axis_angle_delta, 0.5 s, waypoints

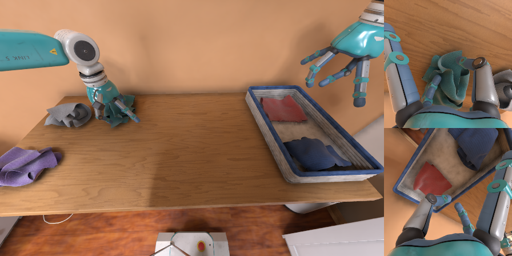R 477 -335 167, 1 9 -100, -4 100 9, 16, tips 0 -1 119, 98 0 106, 0 28 123, -97 0 107. L 510 265 27, 1 -1 -100, -91 41 -1, 46, tips 0 29 124, 98 0 107, 0 -30 123, -99 0 106. Base. Head 0 48. Camera 155 0 354, 67 0 -74, 0 -100 0

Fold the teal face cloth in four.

right gripper: 1.5; thumb: 0.0 0.0 0.0; index: 0.1 0.0 -0.1; middle: 0.0 0.0 0.0; ring: -0.1 0.0 -0.1
left position: 0.0 0.0 0.0; gripper: 0.0; thumb: 0.0 -3.1 -0.6; index: 0.0 0.0 0.0; middle: 0.0 2.4 -0.4; ring: 0.0 0.0 0.0
base: 0.0 0.0 0.0
head: 0.1 0.0
